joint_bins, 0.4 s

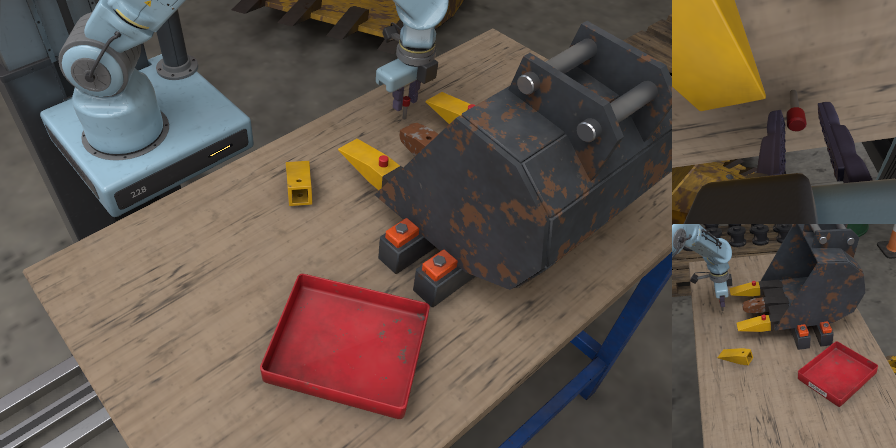R joints -48 41 7 93 -21 55 44, 396 441 50, -1 -1 -100, -1 -100 1, 28. Torso joints 494. Camera 1068 -290 803, -51 42 -75, 63 77 0

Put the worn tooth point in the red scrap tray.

134 119 129 119 124 149 113 179 128
